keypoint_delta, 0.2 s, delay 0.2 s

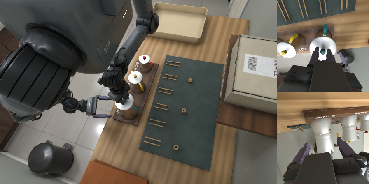R -271 861 344, 96 27 1, -1 0 100, 94. L -175 772 347, 0 100 1, -61 1 -79, 27. Base. Camera 970, -12 89 44, 99 13 0

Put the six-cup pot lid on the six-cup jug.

R489500500 L510482504481500474519500528 B500500500
